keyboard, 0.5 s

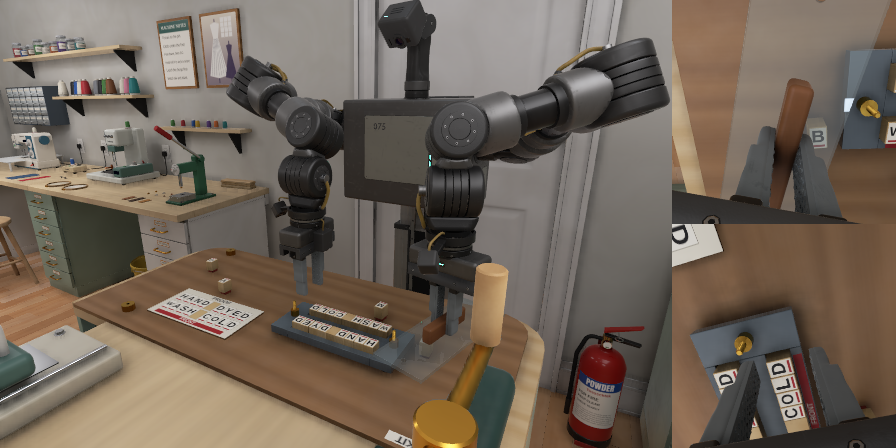R -56 348 721, 0 100 1, 54 -1 84, 40. L 160 342 560, 0 100 0, -69 0 72, 15. Base. Camera 433, -1 30 95, 100 2 0

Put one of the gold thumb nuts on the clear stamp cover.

R> a73 r7 w104 e9 L> a94 r3 w50 e45 x15
